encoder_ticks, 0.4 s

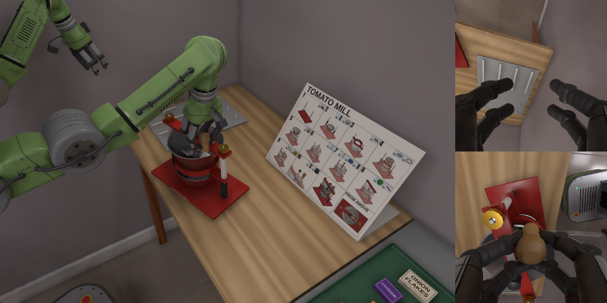R joints 11 -4 85 32 130 149 -58, 537 -241 253, 3 17 -99, -99 17 0, 14, tips 19 -14 145, 18 15 146, -18 5 142, -18 -5 142. L joints 10 -17 81 67 122 149 21, 527 259 302, 31 0 -95, 1 100 0, 44, tips 18 30 147, 18 -30 146, -18 -30 146, -18 30 146. Torso joints 837. Base. Camera 92 -759 794, 55 52 -65, 68 -73 0
2172,2008,3016,2407,3528,3738,1392,14,19,-14,145,18,15,146,-18,5,142,-18,-5,142,2157,1858,2965,2810,3441,3743,2286,44,18,30,147,18,-30,146,-18,-30,146,-18,30,146,837,0,0,2048

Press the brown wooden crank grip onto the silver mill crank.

2109,2192,2888,2373,3526,3742,1517,0,18,11,132,18,-22,124,-18,-21,126,-18,20,126,2157,1855,2968,2811,3441,3744,2285,44,18,30,146,18,-30,146,-18,-30,146,-18,30,146,836,0,0,2048
